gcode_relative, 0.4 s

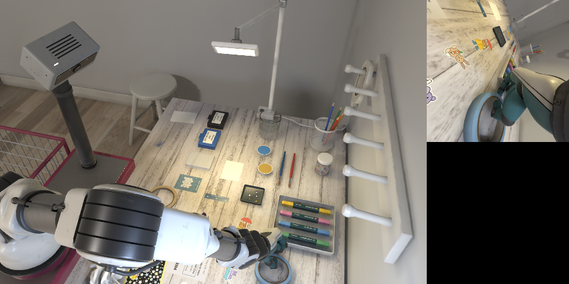R 862 99 4, 50 -2 -86, 0 100 -2, 2, tips 18 33 107, 20 55 108, 6 46 62, -10 43 56. Camera 837 -423 900, -21 71 -68, 96 28 -1

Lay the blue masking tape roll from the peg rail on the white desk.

G91 G1 X-0.3 Y0.0 Z-0.7 A0.0 B0.0 C0.0 S3.5
M100 (thumb) 0.1 -7.5 3.0
M100 (index) -0.8 9.6 4.7
M100 (middle) 0.0 -0.6 0.0
